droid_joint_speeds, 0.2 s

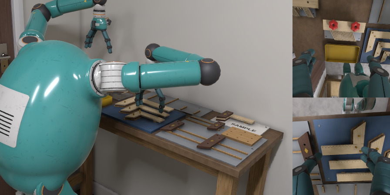R joints 96 76 -62 134 98 -91 -8, 360 -188 62, -1 0 -100, 2 100 0, 99, tips 0 -58 146, 12 58 147, -12 58 147. L joints 122 74 -66 106 -65 106 -25, 439 198 237, 0 0 -100, 0 -100 0, 126, tips 0 75 145, 12 -74 147, -12 -74 147. Torso joints 419. Base. Camera -854 -1062 640, 76 56 -34, 61 -79 5

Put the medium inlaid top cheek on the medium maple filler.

[-0.15, 0.34, 0.06, 0.05, 0.02, 0.07, -0.29, 0.32, 0.000, 0.057, 0.004, 0.000, -0.042, 0.005, 0.000, -0.043, 0.005, 0.00, 0.00, 0.00, 0.00, 0.00, 0.00, 0.00, 0.00, 0.000, 0.000, 0.000, 0.000, 0.000, 0.000, 0.000, 0.000, 0.000, 0.000, 0.000, 0.000, 0.00]
